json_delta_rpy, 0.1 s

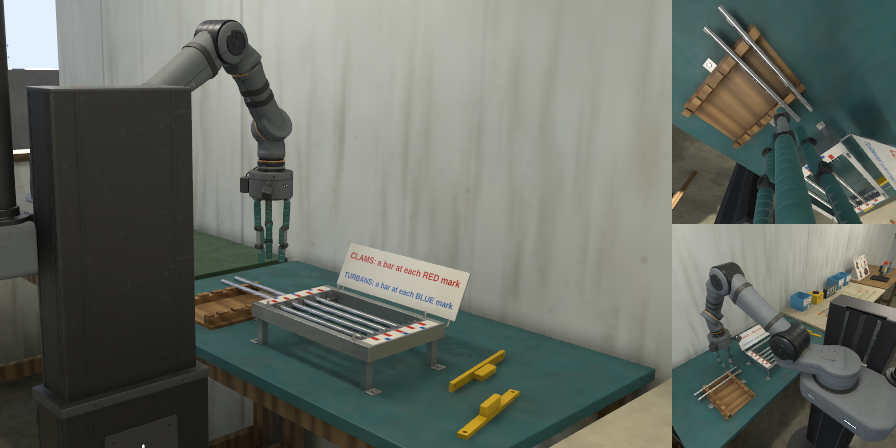R 185 -525 136, -1 1 -100, 0 -100 -1, 38. Base. Camera -1214 573 580, 72 -67 -20, -68 -73 2

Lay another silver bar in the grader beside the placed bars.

{"arm": {"position": {"x": 18.1, "y": -2.2, "z": -9.0}}}
